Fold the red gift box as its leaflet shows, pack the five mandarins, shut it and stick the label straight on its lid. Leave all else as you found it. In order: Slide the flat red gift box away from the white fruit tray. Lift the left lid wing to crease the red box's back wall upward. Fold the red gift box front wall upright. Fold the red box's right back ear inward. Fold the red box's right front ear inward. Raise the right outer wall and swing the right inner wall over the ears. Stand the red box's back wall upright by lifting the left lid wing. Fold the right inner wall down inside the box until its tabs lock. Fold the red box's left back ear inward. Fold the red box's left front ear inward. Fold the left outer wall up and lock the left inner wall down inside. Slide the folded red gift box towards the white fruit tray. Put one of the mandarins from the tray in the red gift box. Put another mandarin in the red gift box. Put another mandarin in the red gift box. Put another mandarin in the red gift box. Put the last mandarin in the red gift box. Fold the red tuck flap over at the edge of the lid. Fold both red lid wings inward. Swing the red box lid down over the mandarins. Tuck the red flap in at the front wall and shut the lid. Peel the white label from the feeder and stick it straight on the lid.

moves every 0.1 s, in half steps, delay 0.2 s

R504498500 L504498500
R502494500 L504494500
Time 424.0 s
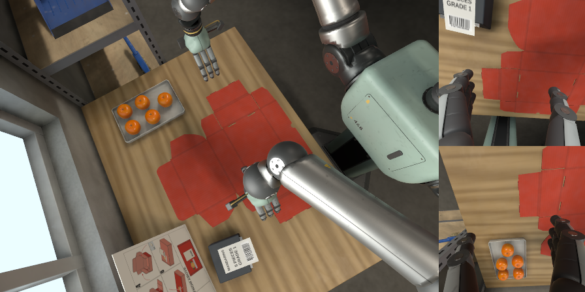C573 R463682382500600499548499412126t500425645i523574647m500574647r477574647e533595409 L508682265500600500452500588126t500576645i523426647m500426647r477426647e571597226

R502484498e496486496 L502486500e496488502
R502470498e496472498 L502472498e496474502
R504458500e496462498 L504460498e498462502
R504450500e498458496 L504450500e500458504
R504446500e498454494 L504446500e500456506
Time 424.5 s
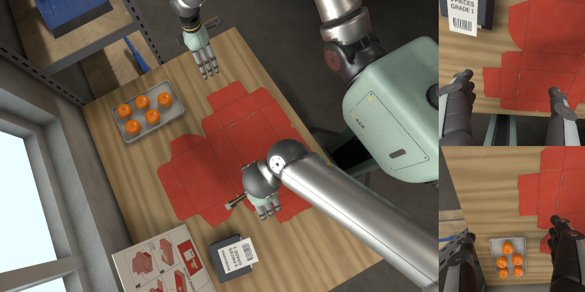C573 R463676382500600499548499412126t500425645i523574647m500574647r477574647e533590409 L508677265500600500452500588126t500576645i523426647m500426647r477426647e571591226

R504452500e498456496 L502452500e498458504
R504458500e496460498 L502460498e496462502
R502458498e494460498 L502460498e496462502
R502454498e496458496 L502456500e498460502
R504454500e496458496 L504456500e498458502
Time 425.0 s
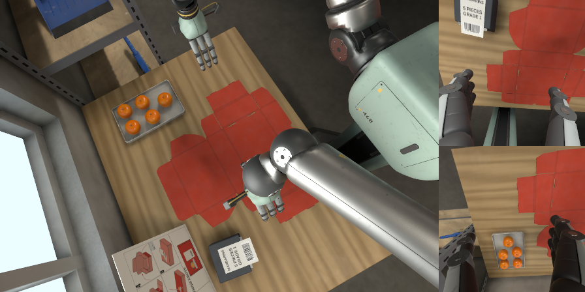C573 R463664382500600499548499412126t500425645i523574647m500574647r477574647e534578409 L508664265500600500452500588126t500576645i523426647m500426647r477426647e571580226

R504456500e496458496 L504456500e498458502
R504458500e496460498 L504456498e498460502
R502458498e496460498 L502458498e496462502
R502456498e496460498 L502458500e496460502
R504460500e494460498 L504462500e496462502
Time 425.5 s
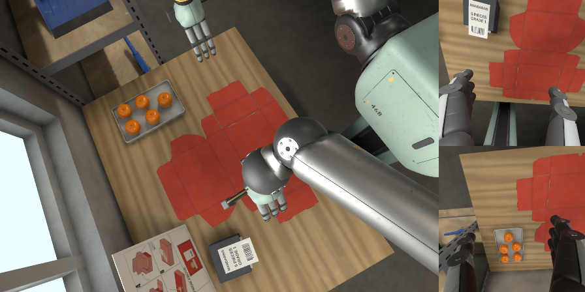C573 R463652382500600499548499412126t500425645i523574647m500574647r477574647e534566409 L508652265500600500452500588126t500576645i523426647m500426647r477426647e572568226

R504472500e492468502 L504472500e494468498
R504484500e494482500 Le494482500
hold
hold
R502496498
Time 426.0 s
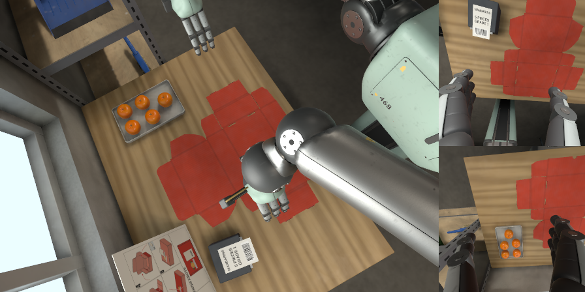C573 R463646382500600499548499412126t500425645i523574647m500574647r477574647e533559409 L508647266500600500452500588126t500576645i523426647m500426647r477426647e571561226

hold
hold
R504498500
R504500504
R504502508498504500500
R505504514494506502500
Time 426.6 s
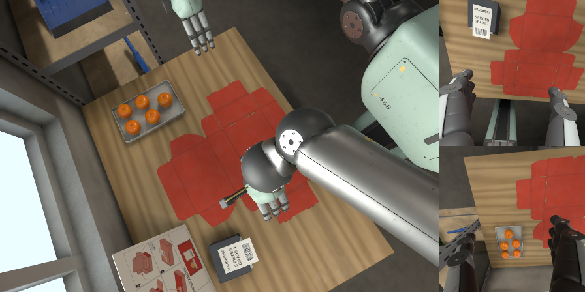C573 R463646382500600499548499412126t500425645i523574647m500574647r477574647e533559409 L508647266500600500452500588126t500576645i523426647m500426647r477426647e571561226

R505510520494506502500
R507514524492508500500 L504496500
R509518526490510500500
R509524524490510500500
R511532524488510500500
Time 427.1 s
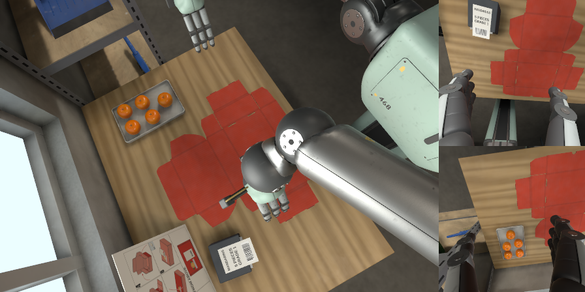C573 R464650388499600492542493409126t500425645i523574647m500574647r477574647e536565417 L508647266500600500452500588126t500576645i523426647m500426647r477426647e571561226

R511540520486510501500
R513546514486510499500e504558544
R512554508484508497500e500566542
R512560496482508497500e498572538
R511566484482506497500e495578534
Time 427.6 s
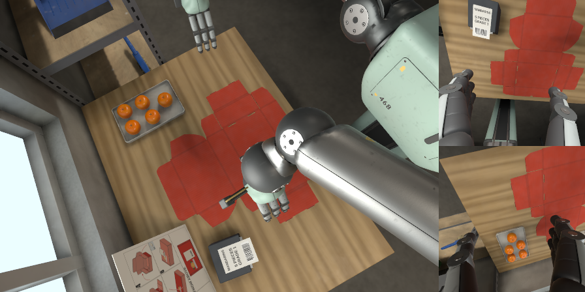C573 R466662392499598479533480408126t500425645i523574647m500574647r477574647e538579429 L508647266500600500452500588126t500576645i523426647m500426647r477426647e571561226

R511566470482502497500e487584527
R510568454482500495500e481584519
R509570436482498495500e474588511
R509568420482494495500e466592501
R508562404482490497500e460590492
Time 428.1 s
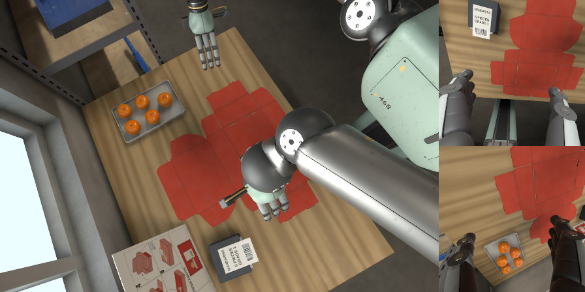C573 R468681382503592462530463412126t500425645i523574647m500574647r477574647e535601435 L508647266500600500452500588126t500576645i523426647m500426647r477426647e571561226

R508554392484488497500e453582480
R509544382486484499500e445578468
R511536373490480498500e440570456
R513526369492480500500e436556446
R510514357494478504500e427548433
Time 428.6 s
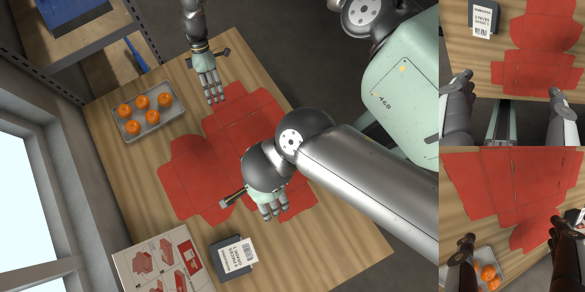C573 R470696353511586450539450422126t500425645i523574647m500574647r477574647e523622429 L508647265500600500452500588126t500576645i523426647m500426647r477426647e571561226

R511508367496480504500e429530429
R509504384500484504500e439514430
R506496394504490508500e445502432
R502494408506496508500e449488434
R499492418508498508500e453478434
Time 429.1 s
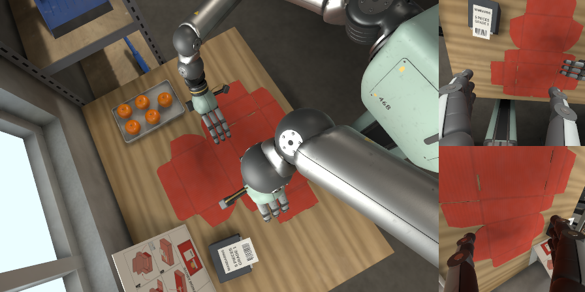C573 R471698318516586452553451431126t500425645i523574647m500574647r477574647e505629411 L508647265500600500452500588126t500576645i523426647m500426647r477426647e571561226

R493490430508502510500e464472441
R488488440510506512500e468464443
R486486451510508512500e470460445
R482484459511510514500e476460451
R479482465511510516500e480454453
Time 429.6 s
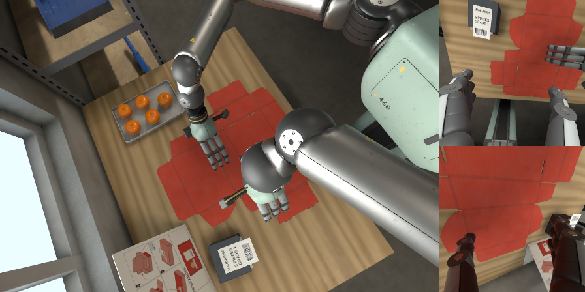C573 R468696300508591460555462425126t500425645i523574647m500574647r477574647e495620395 L508647265500600500452500588126t500576645i523426647m500426647r477426647e571561226

R479484473509510516500e486456457
R477480477509510514500e488458460
R477480483509510514500e493456464
R475478487507510514500e495460464
R478478491507508514500e497466472
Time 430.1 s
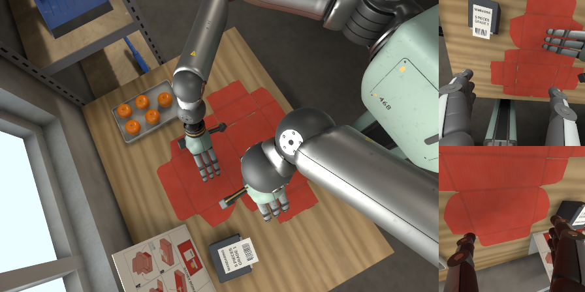C573 R461692293492594468551476417126t500425645i523574647m500574647r477574647e492608385 L508647265500600500452500588126t500576645i523426647m500426647r477426647e571561226

R482480493504506512500e499468476
R484484495504506510500e501470482
R486484499502506510500e501474482
R490486498502504508500
R494490498502502504500
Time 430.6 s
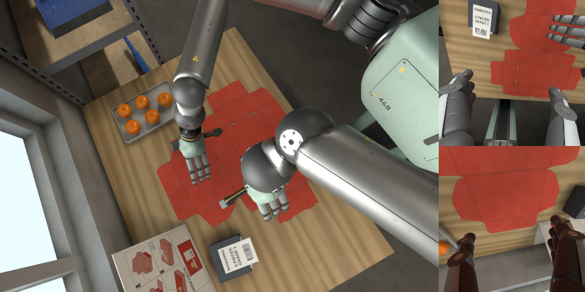C573 R455687292480594473548485413126t500425645i523574647m500574647r477574647e492599379 L508647265500600500452500588126t500576645i523426647m500426647r477426647e571561226

hold
hold
hold
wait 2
R506496500
hold
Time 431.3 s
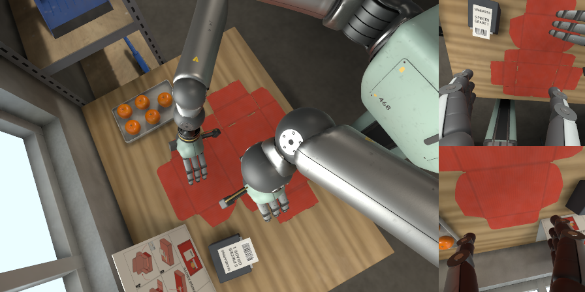C573 R454686291478594474547487413126t500425645i523574647m500574647r477574647e492598378 L508647266500600500452500588126t500576645i523426647m500426647r477426647e571561226

hold
hold
L500504492500488500500t500497500i500503500m500503500r500503500e498500502
L495510484500476500500t500494500i500506500m500506500r500506500e498500502
R504498498 L489516474500458502500t500491500i500509500m500509500r500509500e492510496
L483524465500440502500t500489500i500510500m500510500r500510500
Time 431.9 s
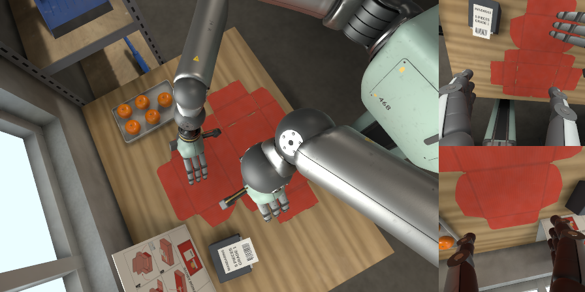C573 R454686291478594474547487413126t500425645i523574647m500574647r477574647e492598379 L507647264500600500447500585126t500574645i523428647m500428647r477428647e571561226

L476532455500424500500t500490500i500511500m500511500r500511500
L472538449500412500500t500492500i500511500m500511500r500511500e479532487
R502498500 L472540447500408500500t500494500i500511500m500511500r500511500e482530489
L472538447500406502500t500494500i500504500m500504500r500504500e479540483
L472540445502406502500t500494500i500504500m500504500r500504500
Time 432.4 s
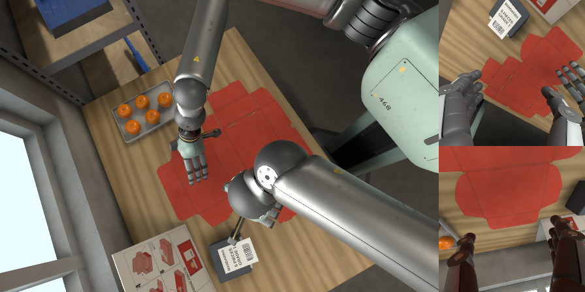C573 R454686291478594474547487413126t500425645i523574647m500574647r477574647e492598378 L500656253500600500406500533100t500561646i523443647m500443647r477443647e567568222

L468544439504408506500t500493500i500503500m500503500r500503500
L465550431506410510500t500496501i500505500m500505500r500505500
L463554425509410516500t500502499i500501500m500501500r500501500
L459558420511414524500t500500499i500501500m500501500r500501500
L457562416513418530500t500499499i500501500m500501500r500501500
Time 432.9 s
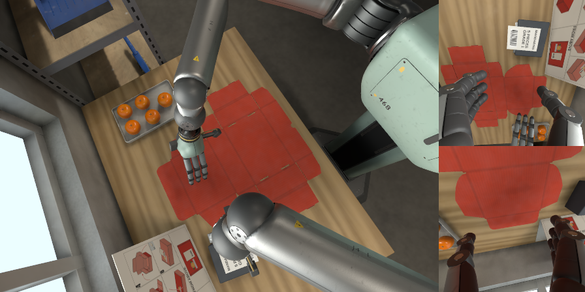C573 R454686291478594474547487413126t500425645i523574647m500574647r477574647e492598379 L490669237494600503414497449086t500554646i523450647m500450647r477450647e565583210

L463558421513430530500t500486500i500507500m500507500r500507500
L467548435509442526500t500498500i500499500m500499500r500499500e520550457
L476534455507458520500t500499500i500498500m500498500r500498500
L485520473505474514500
L493508486502486508500
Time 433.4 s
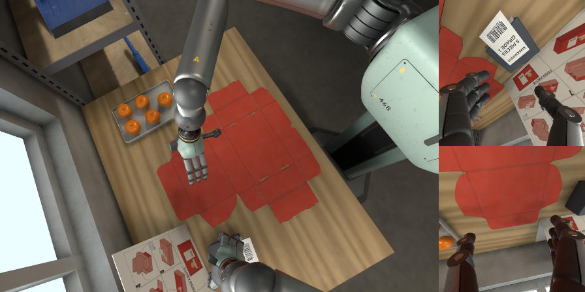C573 R454686291478594474547487413126t500425645i523574647m500574647r477574647e492598379 L479684217469595501466491406078t500549645i523453647m500453647r477453647e571598196

hold
L502498502
hold
hold
hold
L504496502
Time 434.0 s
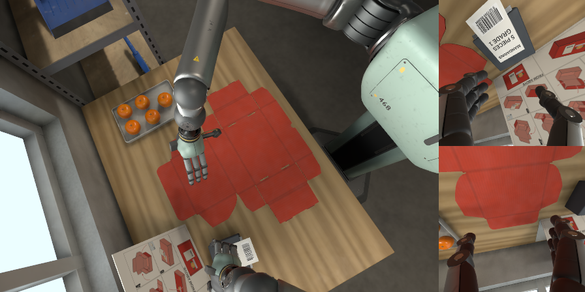C573 R454686291478594474547487413126t500425645i523574647m500574647r477574647e492598379 L477686214465594500475491403083t500551645i523450647m500450647r477450647e571600194

L506496502
hold
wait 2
B498498500
B492492500
B484484500
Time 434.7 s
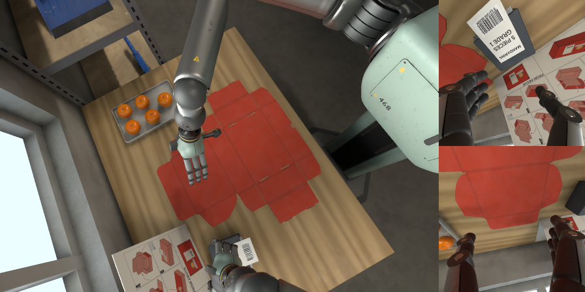C573 R454686291478594474547487413126t500425645i523574647m500574647r477574647e492598379 L477686214465594500475491403083t500551645i523450647m500450647r477450647e572600194

B475475501
R504494510498502502500 B468468501
B462463500
B458459500
B455455501
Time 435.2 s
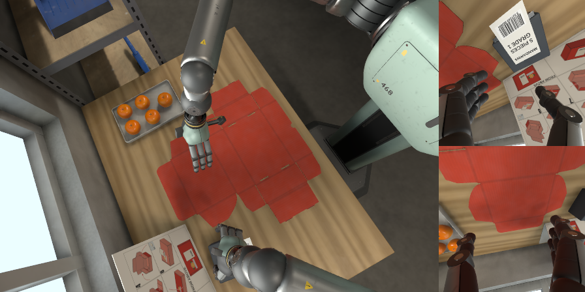C573 R459686307477594474547487413126t500425645i523574647m500574647r477574647e498598398 L483686231465594500476491403083t500551645i523450647m500450647r477450647e578600213

R500500502 B455455501
B456456500
B458458500
B462462501
B467468500
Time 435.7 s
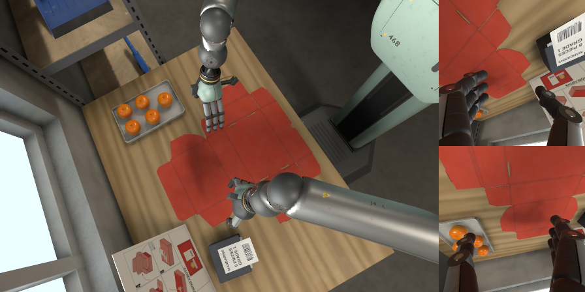C573 R469686340477594474547487413126t500425645i523574647m500574647r477574647e507598431 L492686264465594500476491403083t500551645i523450647m500450647r477450647e588600246

B474475500
B482482500
B490490501
hold
hold
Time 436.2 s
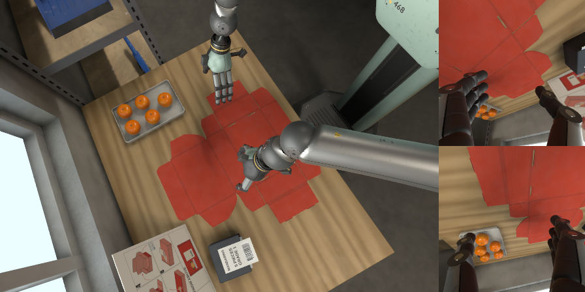C573 R475686360477594474547487413126t500425645i523574647m500574647r477574647e512598447 L499686283465594500476491403083t500551645i523450647m500450647r477450647e593600263

hold
hold
hold
hold
hold
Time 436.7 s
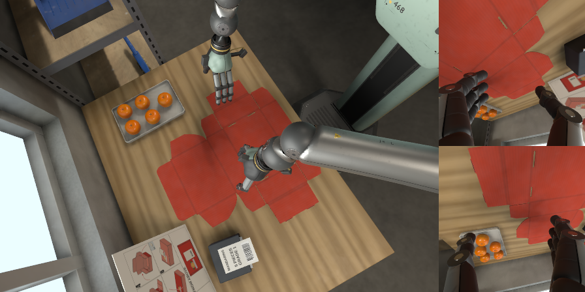C573 R475686359478594474547487413126t500425645i523574647m500574647r477574647e512598447 L499686283465594500476491403083t500551645i523450647m500450647r477450647e593600263

hold
hold
hold
E509498
E533494
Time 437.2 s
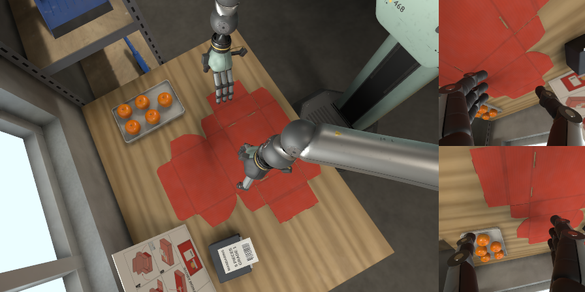C573 R475686360478594474547487413126t500425645i523574647m500574647r477574647e512598447 L499686283465594500476491403083t500551645i523450647m500450647r477450647e593600263

E565489
E592484
E602482
E589484
E559490
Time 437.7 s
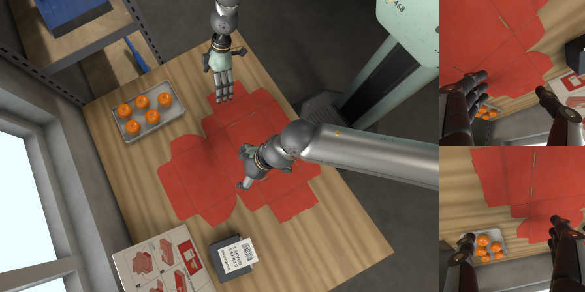C573 R475686360478594474547487413126t500425645i523574647m500574647r477574647e512598447 L499686283465594500476491403083t500551645i523450647m500450647r477450647e593600263

hold
hold
hold
hold
hold
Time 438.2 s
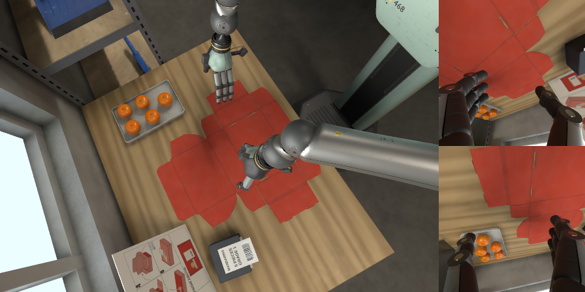C573 R475686360478594474547487413126t500425645i523574647m500574647r477574647e512598447 L499686283465594500476491403083t500551645i523450647m500450647r477450647e593600263

hold
R496508486499500502500t500501500i500499500m500499500r500499500 L499514490503488502500
R488522468t500505500i500495500m500495500r500495500 L494534478509474505500
R478540442496500503500t500508500i500492500m500492500r500492500 L485562462516454509500
R467554420494500506500t500510500i500490500m500490500r500490500 L477582446521436512500
R461566405493502508500t500510500i500490500m500490500r500490500 L477592443524430511500
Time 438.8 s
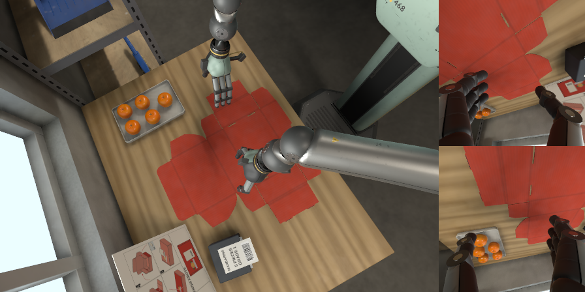C573 R472691353477593472547486413122t500429645i523569647m500569647r477569647e510601440 L496693279462592499496497400084t500551645i523450647m500450647r477450647e593607261

R461572398493502508500t500508500i500489500m500489500r500489500e493550393 L477588446523432513500
R462568403493500508500t500507499i500489499m500489499r500489499 L483566461516448511500
R465558414492500507500t500506499i500490499m500490499r500490499 L491542475511466509500
R475542438493500505500t500506500i500496500m500496500r500496500 L497518489506484506500
R484526459495500504500t500507500i500497500m500497500r500497500
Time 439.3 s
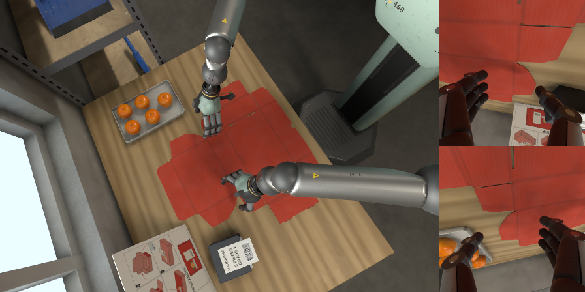C573 R461710327472590468547484413094t500441645i523553646m500553646r477553646e509614415 L490713266456589494546517413084t500551645i523450647m500450647r477450647e592624262

R493512480t500500501i500497500m500497500r500497500 L503496504500500500500
Rt500511501i500491500m500491500r500491500
Rt500500499i500499500m500499500r500499500
Rt500503499i500502500m500502500r500502500
Rt500500499i500504500m500504500r500504500
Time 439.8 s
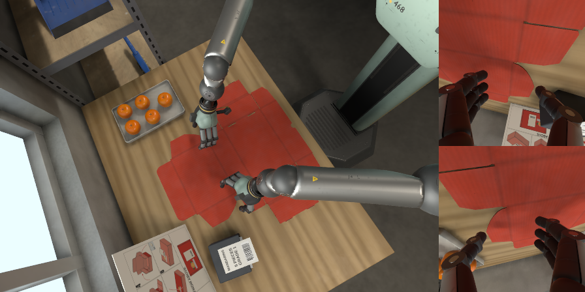C573 R458714321470589466547483414080t500448646i523546646m500546646r477546646e510618409 L490714266455589493548518414084t500551645i523450647m500450647r477450647e593625262

hold
R501498503
hold
R501498503
hold
hold
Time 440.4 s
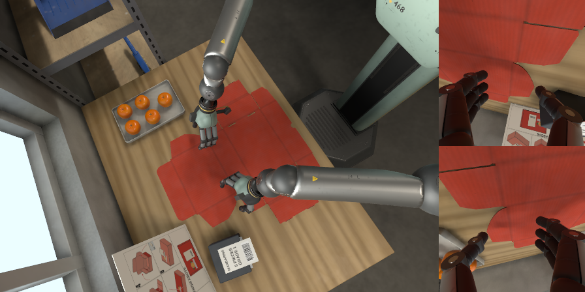C573 R458714321470589466547483414084t500448645i523550646m500550646r477550646e510618409 L490714266455589493548518414084t500551645i523450647m500450647r477450647e592625262

R503514502 L502514501
R505530503 L502530501
R505544503 L502544501
R505548503 L502548501e486526517
R503542502 L501540503
R503526502 L503526504
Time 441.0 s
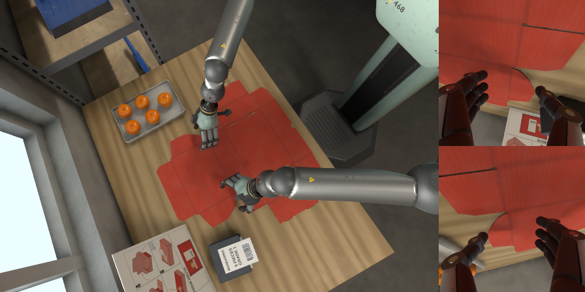C573 R459722322470589466547483414084t500448645i523550646m500550646r477550646e510624408 L490722266456589494548517414084t500551645i523450647m500450647r477450647e591630264

R503514502e505510487 L503516502
R502516501e506506485 L504520500
R502516501e504510489
hold
L503518502
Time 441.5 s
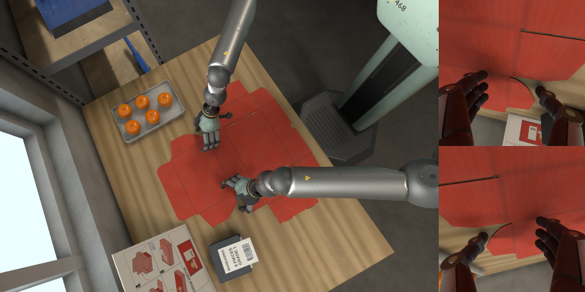C573 R459726322469589466548484414083t500448645i523550646m500550646r477550646e511625405 L490725266455589492548516414083t500551645i523450647m500450647r477450647e590631265

Lt500501500
hold
R504510500 L504512505
R510506499 L504508509
R517502494 L505502519
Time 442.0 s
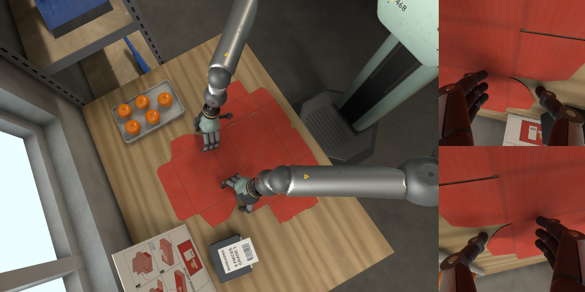C573 R459726322469589467547485413083t500448645i523550646m500550646r477550646e511625405 L490725266456589491548515414084t500551644i523450647m500450647r477450647e589631266

R528498491 L508500532
R541498493t500503501 L514498540t500498501
R547498501 L524500543
R551500515 L535500540
R550500526t500502500 L544502536t500498501
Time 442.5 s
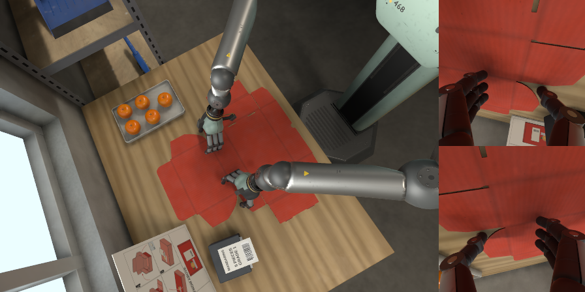C573 R465726320469589467548484414085t500447645i523550646m500550646r477550646e511624407 L491725272456589492548516414085t500553645i523450647m500450647r477450647e591631264

R541502525t500502500 L542502528t500498501
R529502518 L530502519t500498501
R517502510 L516502511
hold
Lt500498500
